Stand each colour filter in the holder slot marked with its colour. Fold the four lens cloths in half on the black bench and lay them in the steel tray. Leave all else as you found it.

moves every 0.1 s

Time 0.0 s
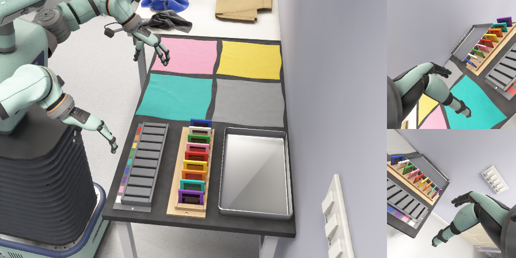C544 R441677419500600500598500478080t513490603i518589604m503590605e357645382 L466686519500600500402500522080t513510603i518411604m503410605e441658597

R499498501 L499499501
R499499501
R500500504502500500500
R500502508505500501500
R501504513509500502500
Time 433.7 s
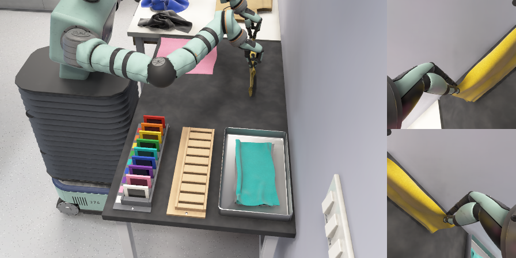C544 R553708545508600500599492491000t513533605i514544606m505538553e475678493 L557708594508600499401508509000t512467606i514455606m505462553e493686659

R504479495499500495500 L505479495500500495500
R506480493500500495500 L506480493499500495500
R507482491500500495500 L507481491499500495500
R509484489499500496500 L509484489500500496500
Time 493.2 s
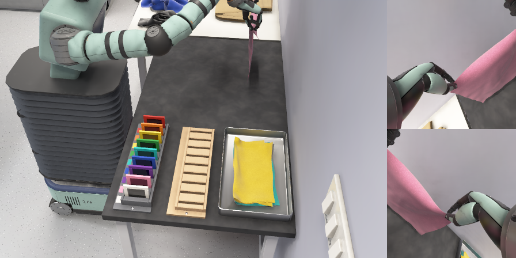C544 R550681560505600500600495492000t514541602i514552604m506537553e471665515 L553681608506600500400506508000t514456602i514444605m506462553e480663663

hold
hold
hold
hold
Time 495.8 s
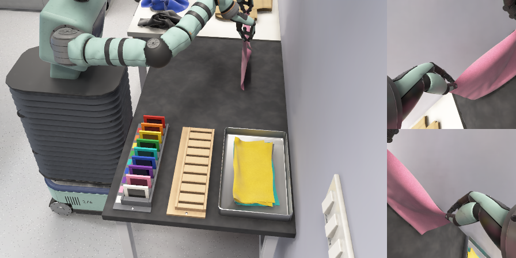C544 R544693561505600500600495492000t514541602i514552604m506537553e471672509 L547692609505600500400505507000t514456602i514444605m506462553e479668670

R485511500500500501500 L486510501
R486511500500500502500 L486511501500500502500
R486510501 L486510501
R486510501 L486510501
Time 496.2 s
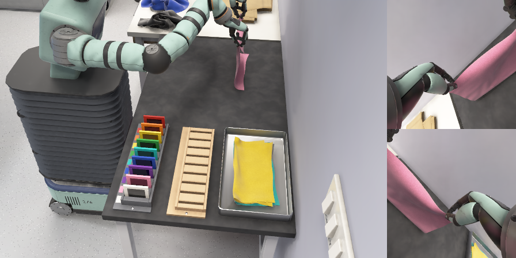C544 R538698561504600499600496492000t514541602i514552604m506537553e470674505 L541697610503600500400503507000t514456602i514444605m506462553e478669674

R485510501500500501500 L486510501500500501500
R485510501500500502500 L486510500500500502500
R486511501 L487510500
R486511501 L487510501500500501500
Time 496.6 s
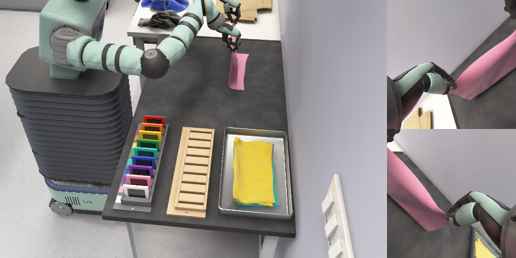C544 R533704561502600499600498492000t514541602i514552604m506537553e469677502 L536703610501600500400501507000t514456602i514444605m506462553e477671677

R486510501500500502500 L486510501
R486510501 L486510501500500501500
R486511500 L486510501500500502500
R486511500500500501500 L486510501
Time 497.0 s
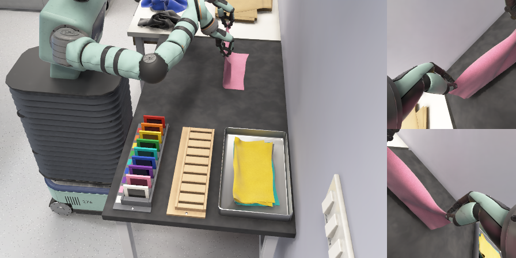C544 R527709562501600499600499492000t514541602i514552604m506537553e468679499 L530708611500600500400500507000t514456602i514444605m506462553e475673680

R486510501 L486510500
R485510502501500502500 L487510500501500501500
R485511501e499510497 L487509501501500502500
R486511500500500501500e499510497 L486509501
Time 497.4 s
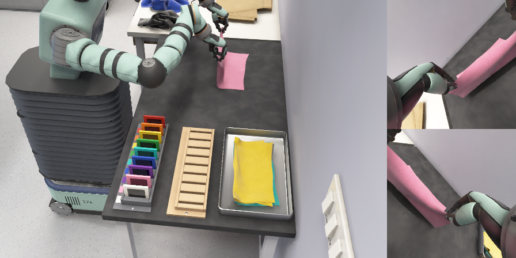C544 R521715562499600500600501492000t514541602i514552604m506537553e467682497 L524713611498600500400498507000t514456602i514444605m506462553e474674682

R487510501e499508498 L486510501500500501500
R487509501500500501500 L487510501500500501500
R488508501 L489508501
R490507501500500501500 L491506500500500501500
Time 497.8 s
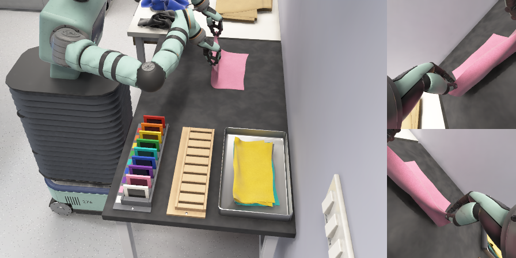C544 R516719563498600500600502492000t514541602i514552604m506537553e466684495 L519717611497600500400497507000t514456602i514444605m506462553e473676684

R493504500 L494503500
R495502500500500501500 L496501500
L497500500
hold
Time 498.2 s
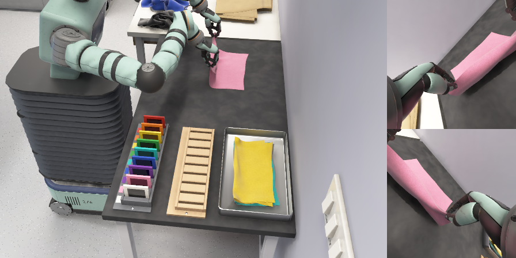C544 R514721563497600500600503492000t514541602i514552604m506537553e466684495 L518719611497600500400497507000t514456602i514444605m506462553e473676685

hold
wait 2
R500498500 L500498500
R502499500 L502499500
R504500499 L505500499
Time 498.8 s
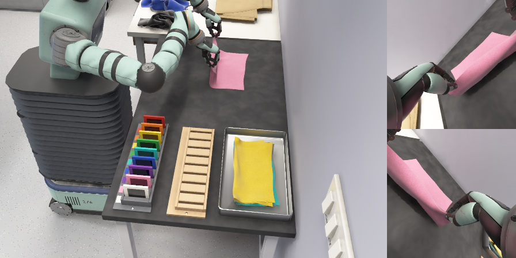C544 R515721563497600500600503492000t514541602i514552604m506537553e466685495 L519719611496600500400496507000t514456602i514444605m506462553e473676685

R506501499500501499500 L507501499500501500500
R508501498 L509502499
R510502498500501499500 L512503499500501499500
R511502498 L513503498
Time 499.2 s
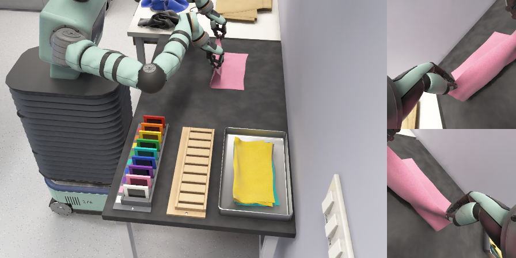C544 R520722562497600500600503491000t514541602i514552604m506537553e466686496 L524721611497600500400497509000t514456602i514444605m506462553e474678683

R511502498500501499500 L513503498500501499500
R512502499 L513503498500501499500
R511503499500501499500 L513504498499501499500
R511503498 L513504499500501499500
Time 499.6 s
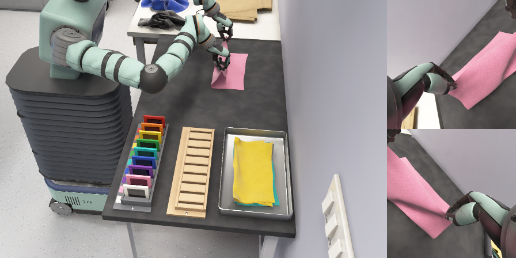C544 R525724562498600500599502489000t514541602i514552604m506537553e467688498 L531723610497600500401497510000t514456602i514444605m506462553e475681681

R511503498500501499500 L512504499500501499500
R511503499 L512504499500501499500
R510504499500501499500 L512505499500501499500
R510505498 L512506499500501499500
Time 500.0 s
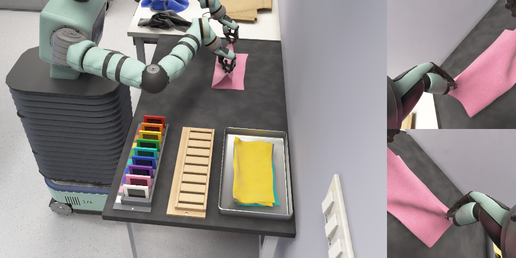C544 R531727561499600500599501488000t514541602i514552604m506537553e468689500 L537726610498600500401498512000t514456602i514444605m506462553e477683678

R510505499500501499500 L511507498499501499500
R510505499 L511507498
R510506499500501499500 L511506499500501498500
R509506499 L511506499
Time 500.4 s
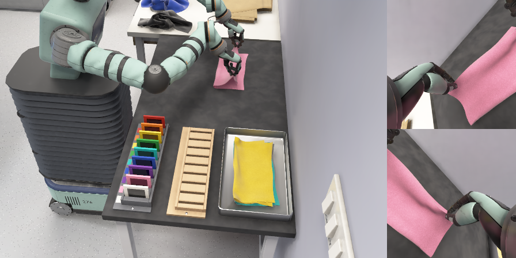C544 R536730561500600500599500486000t514541602i514552604m506537553e469691502 L542730609499600500401499513000t514456602i514444605m506462553e478687676

R509505499500501499500 L511506499500501499500
R508506499 L511507499
R506508499 L511507499
R501510499 L507509499500501499500
